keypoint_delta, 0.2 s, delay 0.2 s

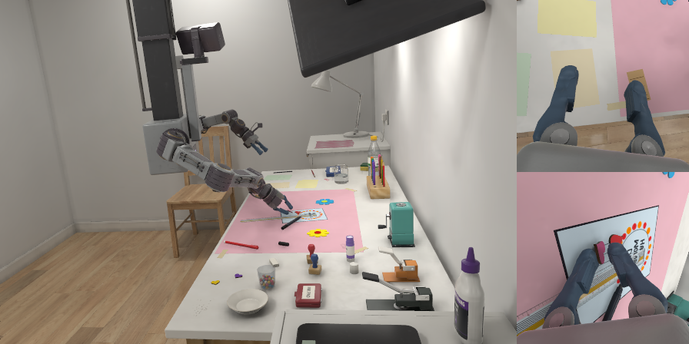R 69 590 1686, 68 71 19, 69 -70 19, 11. L -16 416 2109, 64 71 -29, -41 0 -91, 50. Base. Camera 612, -2 24 97, 100 9 0

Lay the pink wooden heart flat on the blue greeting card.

R508489502476517495487516498 L499500500 B500500500
